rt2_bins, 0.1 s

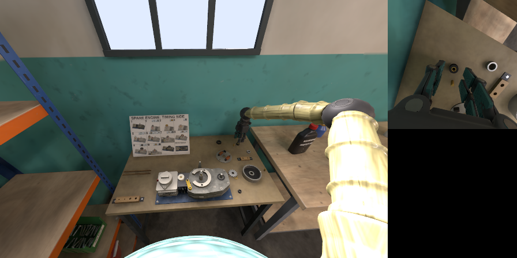R 877 -424 884, 0 0 -100, -99 -16 0, 44. Camera 137 -7 1575, 79 -6 -61, -7 -100 0

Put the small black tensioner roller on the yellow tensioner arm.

0 127 128 120 128 128 128 156
